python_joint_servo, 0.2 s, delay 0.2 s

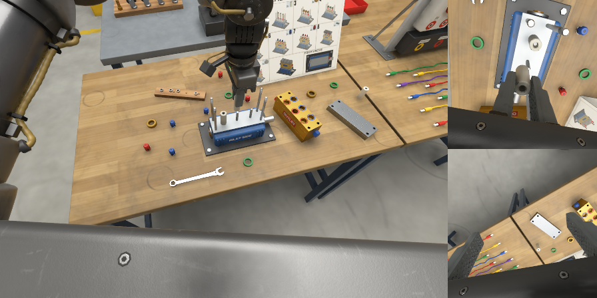R joints -4 139 11 103 -80 48 114, 375 -510 449, 0 0 -100, 0 100 0, 110. L joints 109 -6 -114 81 -67 23 105, 529 -15 184, -1 0 -100, 95 31 -1, 19. Torso joints 742. Base. Head 3 60. Camera 117 3 620, 50 3 -87, 5 -100 0
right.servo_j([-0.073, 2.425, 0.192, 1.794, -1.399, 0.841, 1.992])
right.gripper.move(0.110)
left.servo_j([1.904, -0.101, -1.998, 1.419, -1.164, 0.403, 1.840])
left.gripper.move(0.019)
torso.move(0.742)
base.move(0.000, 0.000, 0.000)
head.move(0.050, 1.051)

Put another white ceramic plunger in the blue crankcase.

left.servo_j([1.862, -0.130, -2.032, 1.342, -1.145, 0.392, 1.799])
left.gripper.move(0.000)
base.move(0.000, 0.000, -0.001)
